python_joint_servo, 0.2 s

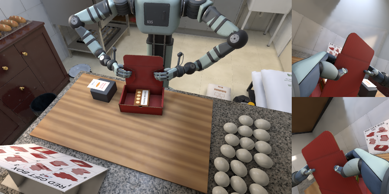R joints 64 66 61 117 -40 -14 -47, 413 -95 942, -3 99 -14, 97 6 23, 6, tips 14 35 103, 14 54 104, 3 52 104, -10 49 101. L joints 77 48 36 118 -63 0 -51, 406 44 941, 1 -99 -14, -96 3 -28, 3, tips 15 -33 103, 17 -50 105, 3 -47 104, -10 -43 101. Torso joints 734. Base. Camera 1084 136 1514, -65 -15 -75, -19 98 -2
right.servo_j([1.125, 1.145, 1.058, 2.044, -0.696, -0.238, -0.822])
right.gripper.move(0.006)
right.move_thumb(0.014, 0.035, 0.103)
right.move_index(0.014, 0.054, 0.104)
right.move_middle(0.003, 0.052, 0.104)
right.move_ring(-0.010, 0.049, 0.101)
left.servo_j([1.352, 0.836, 0.620, 2.061, -1.091, -0.007, -0.897])
left.gripper.move(0.003)
left.move_thumb(0.015, -0.033, 0.103)
left.move_index(0.017, -0.050, 0.105)
left.move_middle(0.003, -0.047, 0.104)
left.move_ring(-0.010, -0.043, 0.101)
torso.move(0.734)
base.move(0.000, 0.000, 0.000)

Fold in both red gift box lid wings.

right.servo_j([1.169, 1.181, 1.057, 2.035, -0.628, -0.253, -0.731])
right.move_thumb(0.013, 0.035, 0.102)
right.move_index(0.013, 0.056, 0.104)
right.move_middle(0.003, 0.054, 0.104)
right.move_ring(-0.010, 0.050, 0.101)
left.servo_j([1.353, 0.836, 0.620, 2.062, -1.089, -0.009, -0.897])
left.gripper.move(0.001)
left.move_thumb(0.017, -0.068, 0.080)
left.move_index(0.016, -0.026, 0.093)
left.move_middle(0.004, -0.034, 0.096)
left.move_ring(-0.010, -0.040, 0.100)
